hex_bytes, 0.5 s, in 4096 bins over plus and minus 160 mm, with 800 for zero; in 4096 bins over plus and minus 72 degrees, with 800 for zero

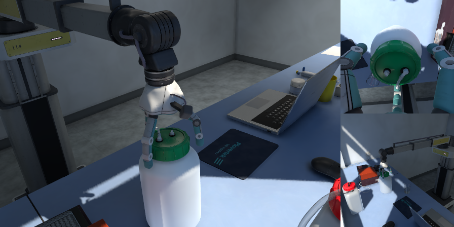R -34 368 557, 0 100 0, -100 0 -3, 132, tips 0 -74 147, 64 37 147, -64 37 147. Camera 593, -3 47 88, 100 7 0

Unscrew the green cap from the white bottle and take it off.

8018018008008009474468008B780075179780189A7A0802
